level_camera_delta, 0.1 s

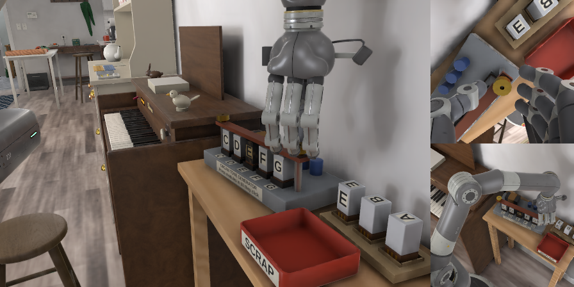R 136 192 590, 0 100 0, -45 0 -89, 46, tips 0 -36 176, 30 33 178, 0 33 178, -30 33 178. Camera 1130, -1 32 95, 100 4 0

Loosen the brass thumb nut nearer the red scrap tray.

R500502500500533500500t500500500i500500500m500501500r500500500
